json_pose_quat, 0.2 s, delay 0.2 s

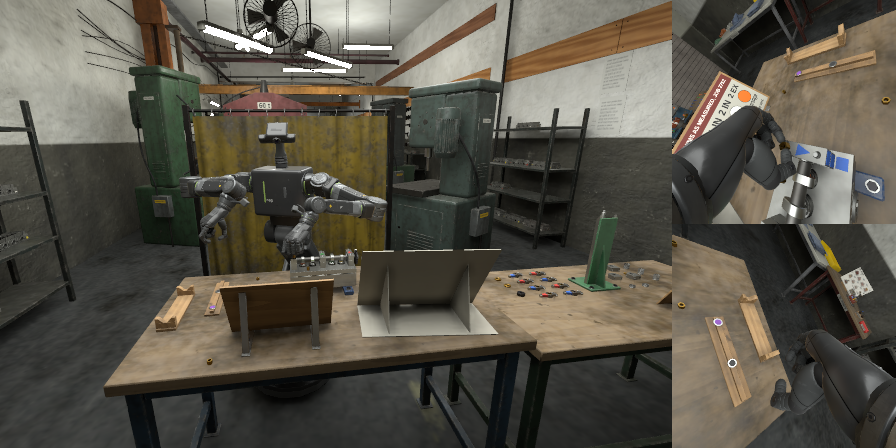R 532 -45 203, -5 -10 -99, 90 -43 0, 18, tips 17 24 107, 17 70 108, 6 43 74, -10 40 66, -22 39 60. L 461 258 142, 0 -1 -100, -91 43 -1, 4, tips 19 -33 106, 19 -59 107, 6 -45 70, -10 -41 62, -22 -40 56. Base. Camera 1533 757 590, -92 -28 -26, -29 96 -1
{"right": {"position": [0.532, -0.045, 0.203], "rotation": [0.027, 0.844, 0.533, -0.047], "gripper": 0.018, "thumb": [0.017, 0.024, 0.107], "index": [0.017, 0.070, 0.108], "middle": [0.006, 0.043, 0.074], "ring": [-0.010, 0.040, 0.066], "little": [-0.022, 0.039, 0.060]}, "left": {"position": [0.461, 0.258, 0.142], "rotation": [0.000, 0.536, -0.844, 0.004], "gripper": 0.004, "thumb": [0.019, -0.033, 0.106], "index": [0.019, -0.059, 0.107], "middle": [0.006, -0.045, 0.070], "ring": [-0.010, -0.041, 0.062], "little": [-0.022, -0.040, 0.056]}, "base": [0.000, 0.000, 0.000]}

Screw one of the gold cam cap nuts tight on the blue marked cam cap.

{"right": {"position": [0.532, -0.046, 0.202], "rotation": [0.027, 0.844, 0.533, -0.046], "middle": [0.007, 0.044, 0.073], "ring": [-0.010, 0.040, 0.065], "little": [-0.021, 0.038, 0.059]}, "left": {"gripper": 0.000, "thumb": [0.017, -0.042, 0.103], "index": [0.020, -0.050, 0.105], "little": [-0.022, -0.041, 0.056]}}
